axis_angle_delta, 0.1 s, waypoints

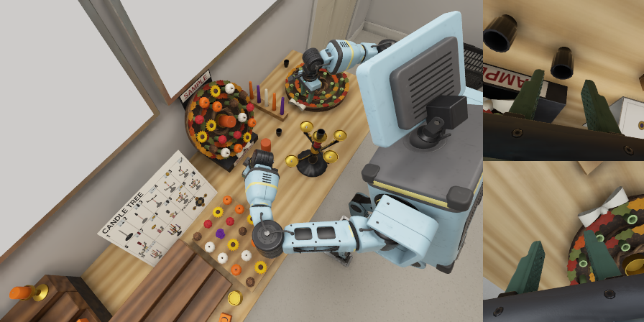R 570 -195 178, 0 1 -100, 90 -44 -1, 47. L 595 246 76, 40 5 -92, -13 99 0, 45. Base. Camera 229 580 1113, 36 -30 -88, -78 -62 -11

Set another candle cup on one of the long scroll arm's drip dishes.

right position: -0.1 0.1 0.0; rotation: 0.42 -0.19 0.89 0.2; gripper: 4.4
left position: 1.6 0.1 -0.5; rotation: 0.06 -0.02 1.00 6.7
base: 0.0 0.0 0.0
